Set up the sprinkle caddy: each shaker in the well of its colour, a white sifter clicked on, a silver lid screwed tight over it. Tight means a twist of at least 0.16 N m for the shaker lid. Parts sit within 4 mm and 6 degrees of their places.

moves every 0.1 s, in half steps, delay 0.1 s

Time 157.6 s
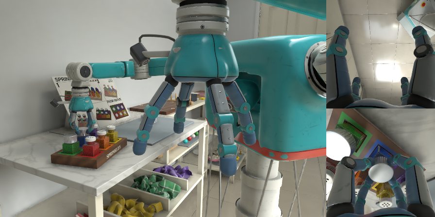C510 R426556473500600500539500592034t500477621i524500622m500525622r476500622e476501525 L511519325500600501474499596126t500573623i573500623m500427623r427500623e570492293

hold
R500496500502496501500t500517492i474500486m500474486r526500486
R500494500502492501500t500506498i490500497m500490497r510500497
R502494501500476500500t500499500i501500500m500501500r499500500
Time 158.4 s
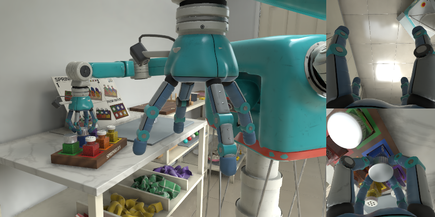C510 R426555473500600500477500597044t500472622i528500623m500529623r472500623e475501525 L511519325500600501474499596126t500573623i573500623m500427623r427500623e570492293

R502496501500398500500
R502496501500398500500t500496501
R502496501500398500500
R502496501500396500500t500499501m500501501r499500501
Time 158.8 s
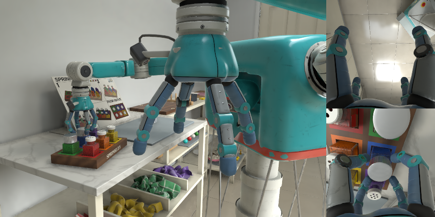C510 R426555473500600500422500562053t500467623i533500623m500533623r467500623e475500525 L511519325500600501474499596126t500573623i573500623m500427623r427500623e570492293

R502496501500398500500i501500500e498492499
R500496500500400500500
R500494500500398500500
R502496501500396500500
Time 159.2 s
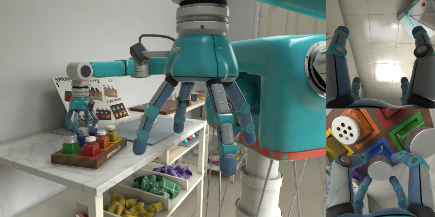C510 R426555473500600500402500481054t500466623i533500623m500534623r466500623e475499525 L511519325500600501474499596126t500573623i573500623m500427623r427500623e570492293

R502496501500396500500
R502496501500398500500
R503496499501400498500e499494497
R503496499501398498500
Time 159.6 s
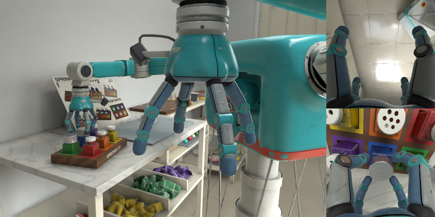C510 R426555473500600500443500418054t500466623i533500623m500534623r466500623e475499525 L511519325500600501474499596126t500573623i573500623m500427623r427500623e570492293

R500496500500398500500
R502498501500400500500
R502496501500398500500
R502496501500398500500e500496500
